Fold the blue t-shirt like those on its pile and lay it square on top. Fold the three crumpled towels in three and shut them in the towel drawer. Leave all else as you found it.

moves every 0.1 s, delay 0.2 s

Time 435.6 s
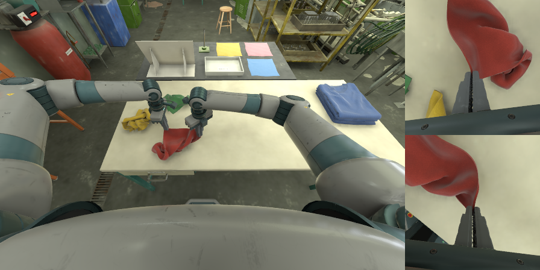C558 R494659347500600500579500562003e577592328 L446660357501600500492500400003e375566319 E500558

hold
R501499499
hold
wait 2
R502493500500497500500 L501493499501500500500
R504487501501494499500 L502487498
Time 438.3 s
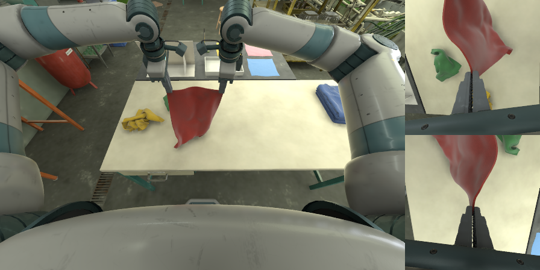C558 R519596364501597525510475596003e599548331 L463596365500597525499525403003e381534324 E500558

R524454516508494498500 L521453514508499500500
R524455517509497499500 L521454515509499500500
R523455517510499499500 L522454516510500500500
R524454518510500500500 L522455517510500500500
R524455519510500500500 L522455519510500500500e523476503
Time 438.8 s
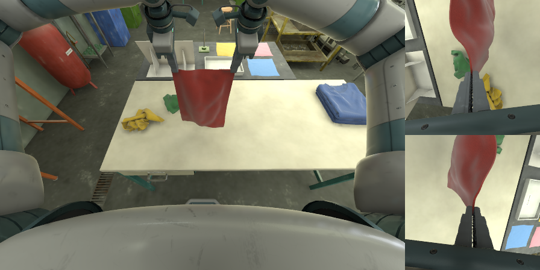C558 R529576371500593536500464593003e607538326 L472576371500594535500535406003e390522326 E500558

R525455520510500500500 L523455520510500500500e524476502
R523459518509500500500 L521459519510500500500e523479502
R521463516508500500500 L519463517509500500500e521483502
R516470513507500500500 L515470514507500500500e517486501
R512477510506500500500 L511477510505500500500e514490501
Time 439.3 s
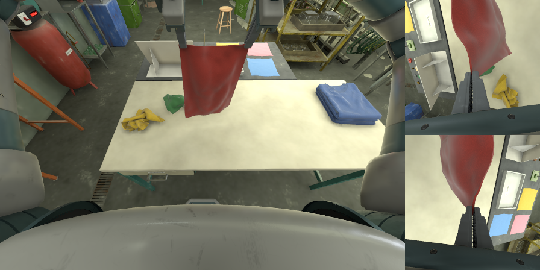C558 R539558380500588548500452588003e613530321 L482558380500588548500548412003e399511327 E500558

R507486506 L507486506
hold
L500497500502500499500
hold
hold
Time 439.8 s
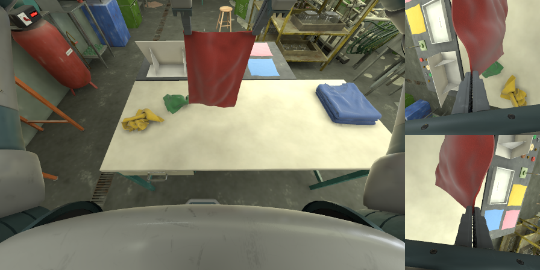C558 R544551383500585553500447585003e616527319 L486551383500585552500552415003e404507327 E500558

hold
hold
R499499498
R498499498 L498499498
hold
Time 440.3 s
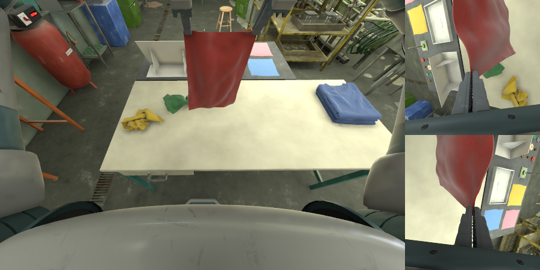C558 R544551383500585553500447585003e616527319 L486551383501585553500553415003e404507327 E500558

hold
hold
hold
hold
hold
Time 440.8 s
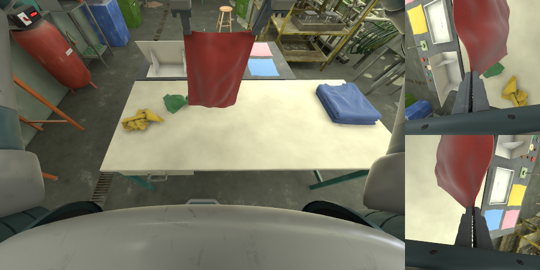C558 R543551383500585553500447585003e616527319 L485551383501585553500553415003e404507327 E500558

hold
hold
hold
hold
hold
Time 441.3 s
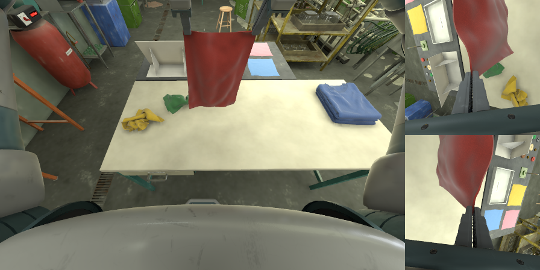C558 R543551383500585553500447585003e616527319 L485551383501585553500553415003e404507327 E500558

hold
hold
hold
hold
hold
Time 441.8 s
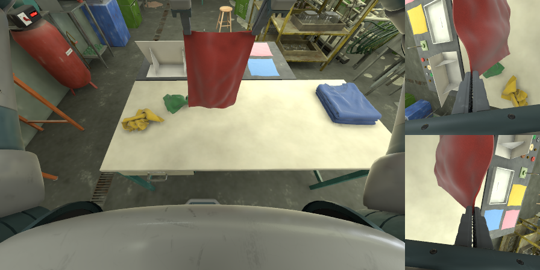C558 R543551383500585553500447585003e616527319 L485551383501585553500553415003e404507327 E500558

hold
hold
hold
hold
hold
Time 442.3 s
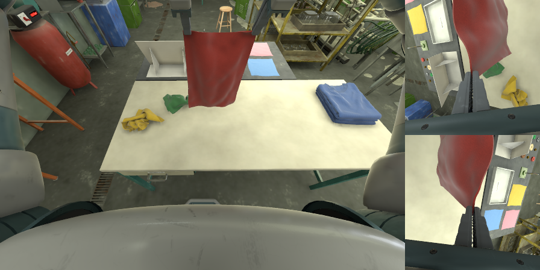C558 R543551383500585553500447585003e616527319 L485551383501585553500553415003e404507327 E500558

hold
hold
hold
hold
hold
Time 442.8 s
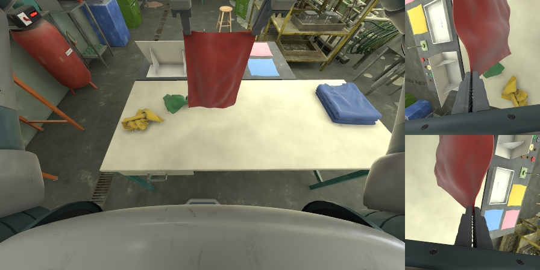C558 R543551383500585553500447585003e616527319 L485551383501585553500553415003e404507327 E500558

hold
hold
hold
hold
R500502505501500500500 L500503506
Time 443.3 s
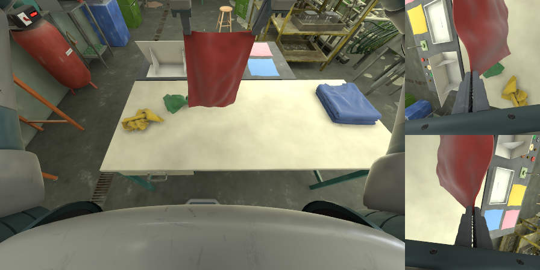C558 R543551383500585553500447585003e616527319 L485551383501585553500553415003e404507327 E500558

R501506514502500500500 L501506514502500500500
R503511524503500500500 L503512525503500500500
R504516532505500500500 L504516532505500500500
R505521538506500500500e499516504 L505521538506500500500
R506524540507500500500 L506524540507500500500
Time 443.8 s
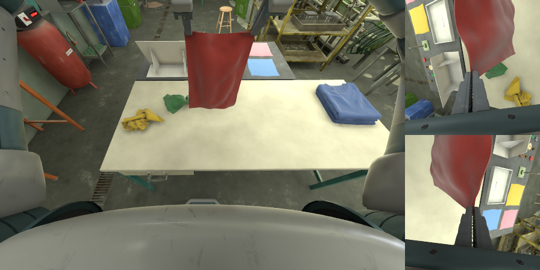C558 R544554389500584555500445584003e616528320 L486554389500584555500555416003e405509328 E500558

R506527541507500500500 L505527540507500500500
R505528540507500500500 L504529540507500500500
R504531538507500500500 L504531538507500500500
R503532537507500500500 L503532537507500500500e512525510
R503535535506500500500 L502534535506500500500e512525509
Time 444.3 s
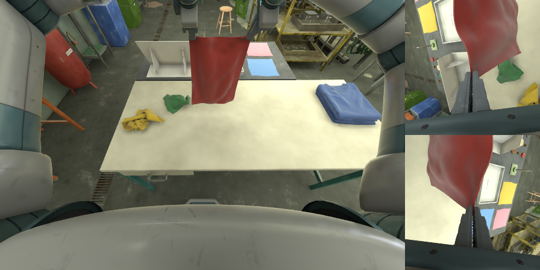C558 R547565406500579562500438579003e615536321 L489565406500579562500562421003e409518332 E500558

R502536532506500500500 L502536533506501500500
R502535528505500500500 L502535528505501500500
R501532524505500500500 L501533524505500500500
R500527518 L500526518
R500521513503500500500 L500521513503500500500
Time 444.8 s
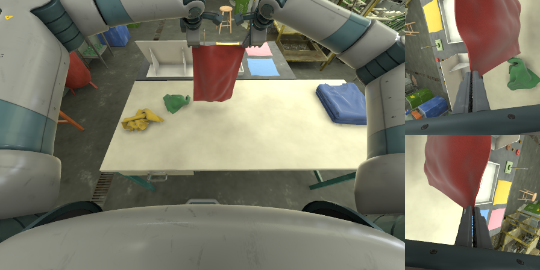C558 R548580420500574567500433574003e613546323 L490580421500574567499567426003e414528336 E500558

R500512507 L500512507
hold
R499500499
hold
hold
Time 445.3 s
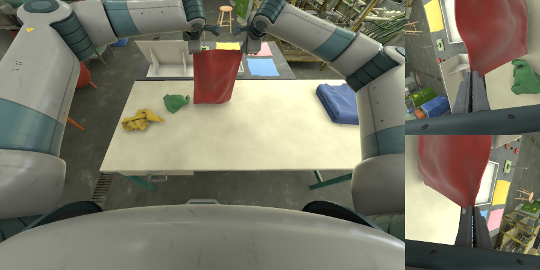C558 R549587425500572569500431572003e612552323 L491587426500572569499569428003e416534337 E500558

R499499499
hold
R499501496 L499501496
R499504491 L499505491
R499510484499500500500 L499510484499500500500
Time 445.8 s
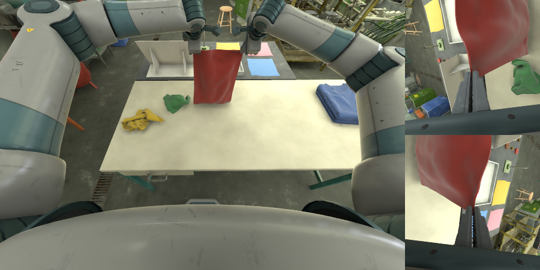C558 R548587425500572569500431572003e612552323 L491587426500572569500569428003e416534337 E500558

R500515478e508504495 L499515477
R499520472498500500500e510507493 L500520472498500500500e493507499
R500523468497500500500 L499525467497500500500
R500526464 L499526465497500500500
R499528463496500500500 L499529463496500500500
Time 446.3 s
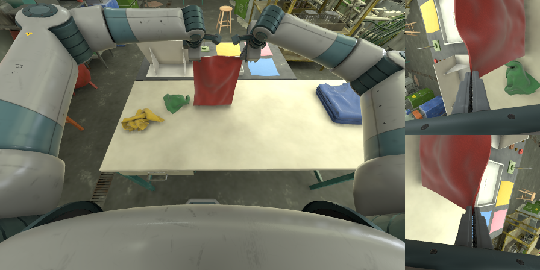C558 R548593418500573568500432573003e616553321 L491593418500573568500568427003e413536337 E500558

R499529463496500500500 L500529464496500500500
R499529464496500500500 L500529464496500500500
R500530464496500500500 L499529464496500500500
R500529464496500500500 L499529463496500500500
R499529463496500500500 L499530463496500500500e498516500
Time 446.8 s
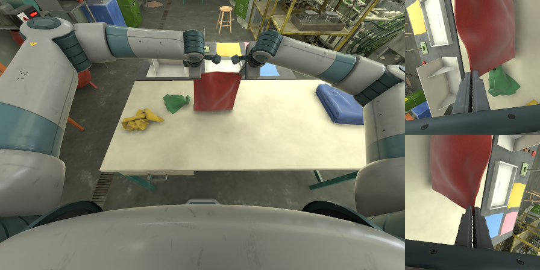C558 R548606403500576565501435576003e621559317 L491606403500577564499564423003e409541337 E500558

R499529463496500500500 L499530464496500500500e499515500
R499530464496500499500 L500530464496500500500e499515499
R499530464496500499500 L500530464496500500500
R499530464496500500500 L499529464496500500500
R500529464496500500500 L499530464496500500500
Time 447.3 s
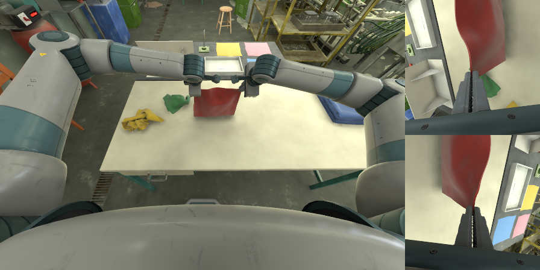C558 R548618388500580560500440580003e625566313 L491618388500580560499560420003e408547336 E500558

R500530464496500500500e506512491 L499530464496500500500
R499529464496500500500 L500530464496500500500
R499529464496500500500 L500530464496500500500
R499530464496500500500 L499530464
R500530464496500500500 L499529465497500500500
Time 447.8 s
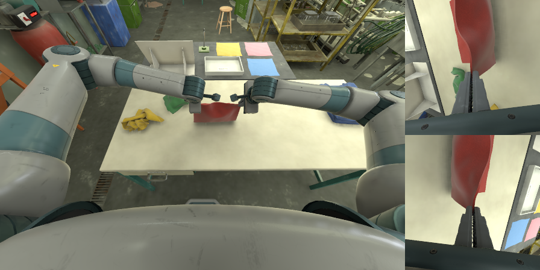C558 R548631374500583556500444583003e628572309 L490631374500583556499556417003e407555336 E500558

R500530464496500500500 L499530464497500500500
R499530465497500500500 L500530464496500500500e504521498
R499530464497500500500 L500530464496500500500
R499530464497500500500 L500529465497500500500
R500529464496500500500 L499530464497500500500
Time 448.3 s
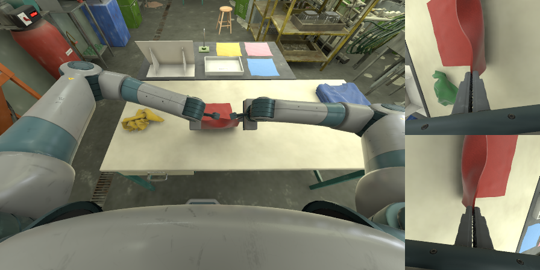C558 R548644359500585552501448585003e630579304 L490644359500586552499552414003e408565335 E500558

R500529465 L499530464497500500500
R499529464497500499500 L499530464496500500500
R499529464497500499500 L499529464
R499528464497500500500e500517489 L499529464497500500500e507525493
R499529464e501516487 L499529464e508526493
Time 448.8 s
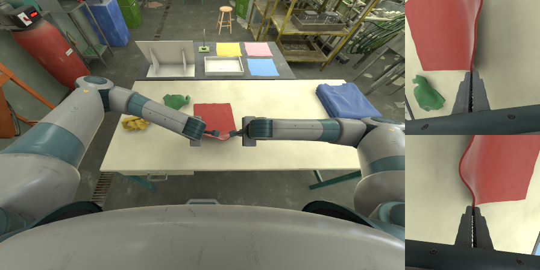C558 R548657344500588548501452588003e631588299 L490657345500588548499548412003e410576334 E500558

R500529463498500500500 L500529464498500500500e508526492
R499529463498500500500 L500528463498500500500e508528491
R499527463498500500500 L500527463498500500500e507528490
R499525464498500500500 L499526463498500500500e507527490
R499522466 L499522466
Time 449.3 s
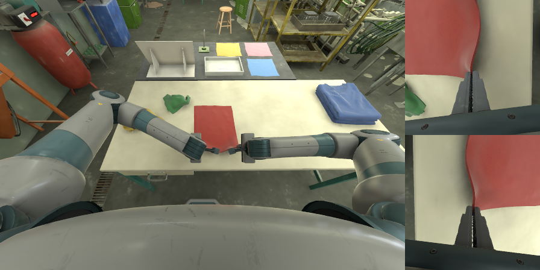C558 R548670330500589545501455589003e631596293 L490670330500589545499545411003e414588330 E500558

R499518469 L499518470
R499513475 L500513476
R500509482 L499509482
L500505489
hold
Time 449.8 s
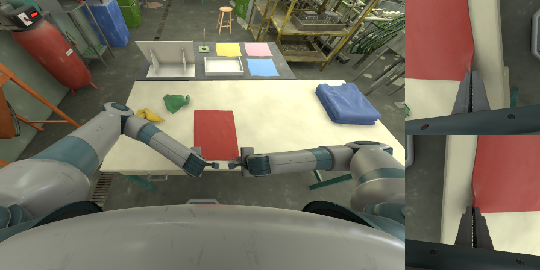C558 R548679317500590544501456590003e631603287 L490678317500590544499544410003e417598326 E500558

R499500498 L499500498
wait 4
L499500500
hold
hold
L499500499
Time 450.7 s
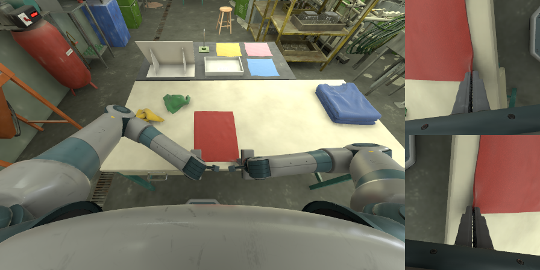C558 R548680315500590544501456590003e631604286 L490679316500590544499544410003e418600325 E500558

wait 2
R499494500498500500500 L498495500497500500500
R499489501495500500500 L497489501495500500500
R499482504492500500500 L496482503492500500500
R499478506490500500500 L496479506490500499500
R499475510489499499500 L496476510489500500500
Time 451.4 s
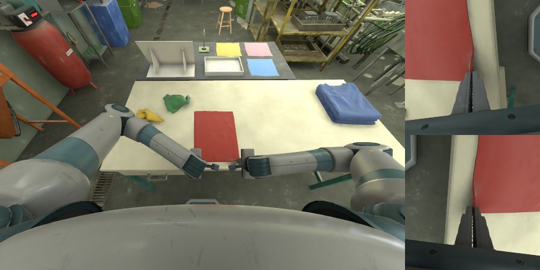C558 R548678316500591542501458591003e631603287 L490678316500591542499542409003e416599326 E500558

R499474514488500499500 L498474515488500500500e485467511
R498474519488500500500 L499474519488500500500e486465511
R498476523488500500500 L499476523488499499500e486466509
R498480525488500500500 L499480524488500499500
R498483526488500500500 L498483526488500500500
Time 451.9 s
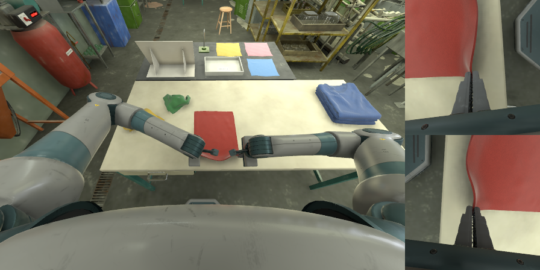C558 R548669321500596528500472596003e631594295 L489669321500596527499527404003e411587330 E500558

R499486527488500500500 L498486527489500500500
R499488529489500500500 L499488529489500500500
R499490531489500500500 L499490530489500499500
R498491531489500500500e485486521 L499492531489500499500
R498494531489500500500 L499494531489500499500
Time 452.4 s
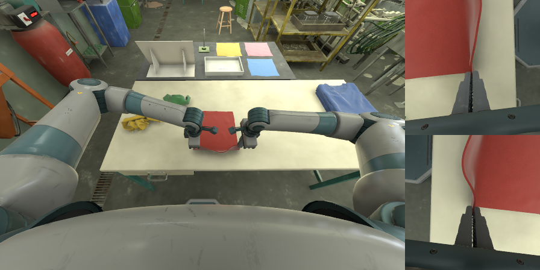C558 R548662332500599510500490599003e629585303 L489662332500599511499511401003e407577332 E500558

R498497531489500500500 L499497530489499499500
R499501531490500500500 L499501530489499499500
R499505530490500500500 L499505530490500500500
R499509530491500500500 L499509530490500500500
R499512529491500500500 L500512529491500500500
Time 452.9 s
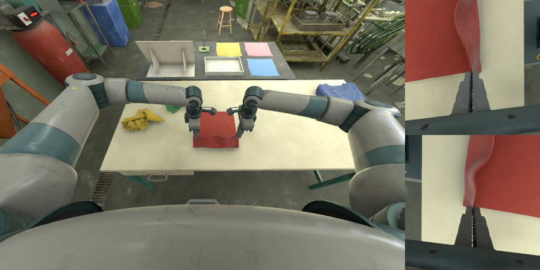C558 R548660345500600494500506600003e622581311 L489660346500600494500494400003e407573333 E500558

R500514528491500500500 L499515528491500500500
R500516526491500500500 L499517526492500500500e528510504
R500519525492500499500 L499519525492500500500
R499521523493500499500 L500521523493500500500
R499521520494500499500 L499521520494500499500
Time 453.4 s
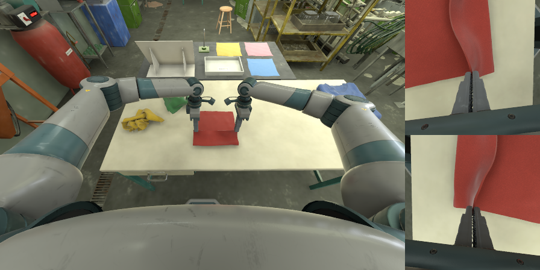C558 R548666358499598479500521598003e611583317 L489666358500598479500479402003e416577334 E500558

R499520516496500500500 L499520516496500499500
R499517512497500500500 L499517512497500500500
R499513508 L499514507
R500508504 L499508504
hold
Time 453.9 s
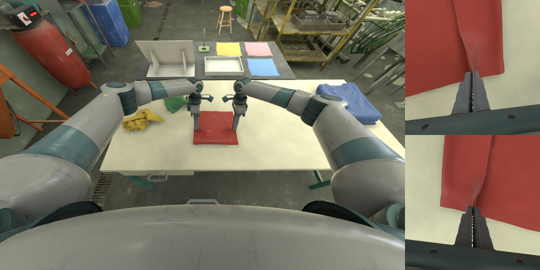C558 R548675366500595470500530595003e599587322 L489675367500595470500470405003e427582334 E500558

hold
hold
R499503503 L500503503
R499507506 L500507506
R499507506 L500507506
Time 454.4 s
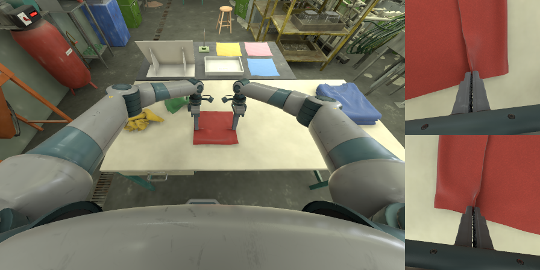C558 R548677368500595469500531595003e597588323 L489677368500595470500470405003e429584334 E500558

hold
L499501500500500500500
hold
hold
R500499499
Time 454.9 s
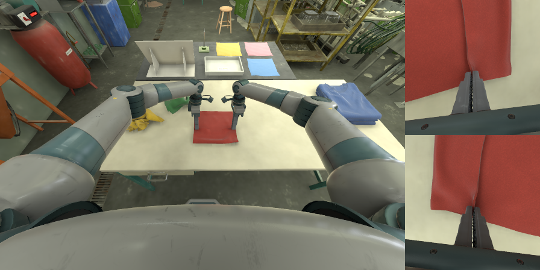C558 R548679370500595469500531595003e595589324 L489679370500595469500469405003e432585334 E500558

hold
hold
R500499500
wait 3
R499499501501500500513 L499499500501500500513
R499498502502500500527 L499498502502500500527
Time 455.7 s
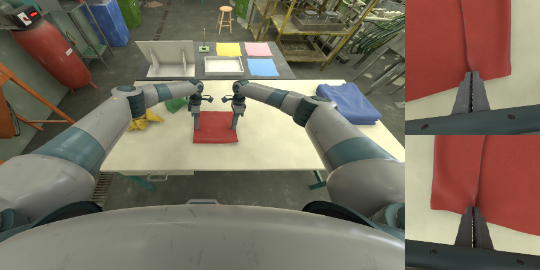C558 R548679370500595469500531595003e595589324 L489679370500595469500469405003e432585334 E500558

R499496504505500500500 L499496505505500500500
R500493506507500500506 L500493506507500500506
R500487506509500500500e512490499 L500487506509500500500
R500480506511500500500 L500480505511500500500
R501472501513500500500 L498472501513500500500e473477504
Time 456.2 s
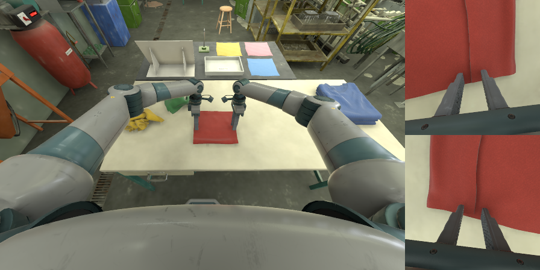C558 R548678372500597475500525597036e596588323 L489678372500597474500474403036e431584334 E500558

R500467495513500500500 L498467495513500499500
R501474493509500500500 L497474493509500499500
R500484495 L498485494505500500503
L499495498501500500500
hold
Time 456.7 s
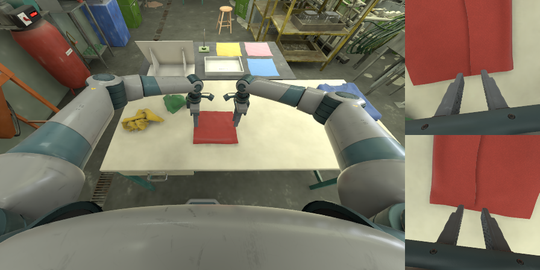C558 R548668372500600491500509600036e607582320 L488668372500600491500491400038e419575335 E500558

R499500500500500500500
hold
hold
hold
hold
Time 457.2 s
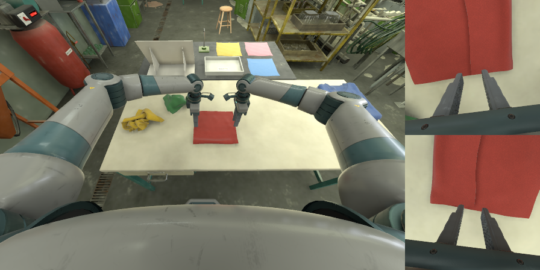C558 R548667372500600491500509600036e608582320 L488667372500600491500491400039e418575335 E500558

R500499499 L499499499
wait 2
R506495496501500500503 L492497490501500500500
R514492493502500500505 L485494481502500500500
R524488489504500500500 L474492469503500500500
R529485485505500500500 L468491461504500500500
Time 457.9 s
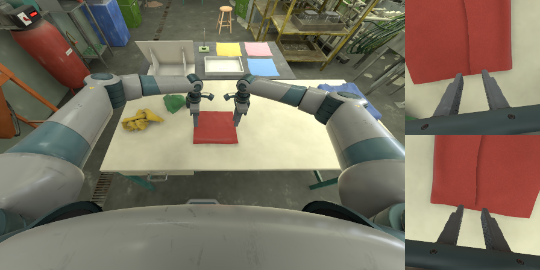C558 R549667372500600491500509600036e609582319 L488667371500600491500491400039e418575335 E500558

R532485481505500500500 L463491455504500500500e450492486
R532487478505500500505 L463493453504500500500e451491484
R531490476 L462495453504500500500
R529493473502500500500 L463497453503500500500
R528495470 L462500452503500500500
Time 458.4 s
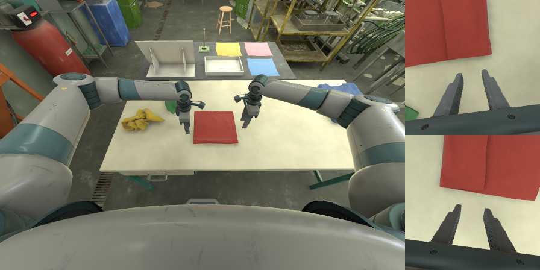C558 R560662366500600498500502600046e623578311 L475664356500600498499498400039e398571331 E500558

R526496469500500500504 L462502452503500500500
R521496472 L462505452503500500500
R515497477e515494485 L462507452503500500500
R508498486 L462510452503500500500
R503499493 L463512452503500501500
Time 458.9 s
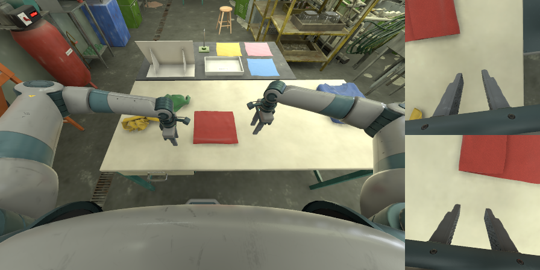C558 R572660354500600500500500600050e635576300 L459664337500600503499503400039e379571321 E500558

L464513452503500501500
L466514452503500500500
R500499499 L467515452504500500500
L468516450504500500500e471510462
L469520449505500500500
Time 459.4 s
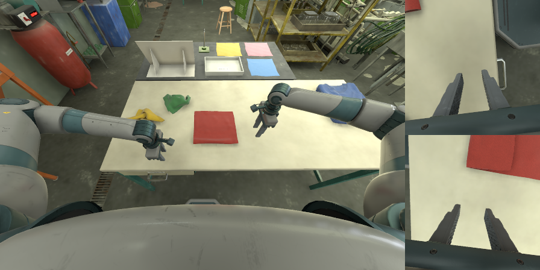C558 R574660351500600500500500600050e638574297 L444669317500600509500509400039e363576306 E500558

L472524450505500500500
L479532458507500500500
L487537470508500500500
L494537483508500500500
L498532492506500500500
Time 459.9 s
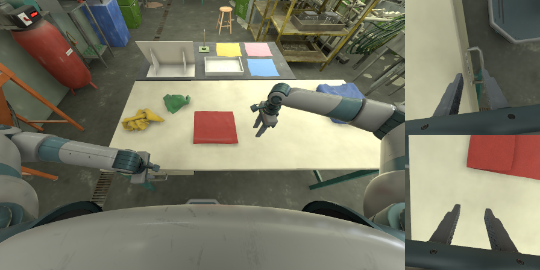C558 R574660351500600500500500600050e638574298 L431679298500599516500516401039e352582289 E500558

L500521497504500500500
hold
hold
hold
hold
